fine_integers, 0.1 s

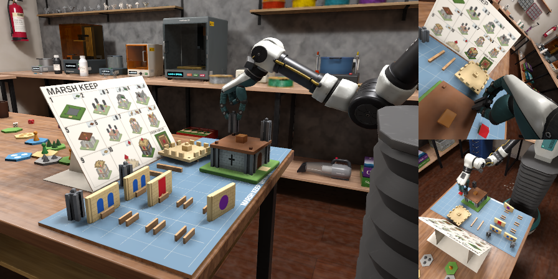R 553 -411 159, 0 -2 -100, 100 -6 0, 19, tips 16 28 124, 24 62 125, 6 62 126, -10 43 56, -22 42 51. Base. Camera 184 507 357, 43 -86 -27, -90 -44 0
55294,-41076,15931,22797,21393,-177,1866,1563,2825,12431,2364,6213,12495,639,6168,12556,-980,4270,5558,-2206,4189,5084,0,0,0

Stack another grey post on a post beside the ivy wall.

55242,-41037,15536,22798,21387,-177,329,1665,4366,12014,2271,5594,12295,589,5348,12232,-990,4249,5566,-2147,4113,5121,2,14,0
